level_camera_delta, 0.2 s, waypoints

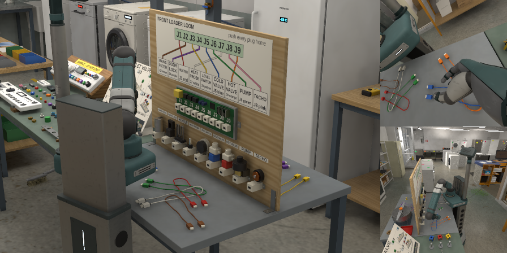R -243 877 2366, 61 42 -67, -75 58 -32, 18, tips 15 24 124, 15 70 125, 6 44 74. Base. Camera 995, 0 33 94, 100 1 0

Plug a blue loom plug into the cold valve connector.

R501523496482485516499t500500500i500500500m500500500 B500500500
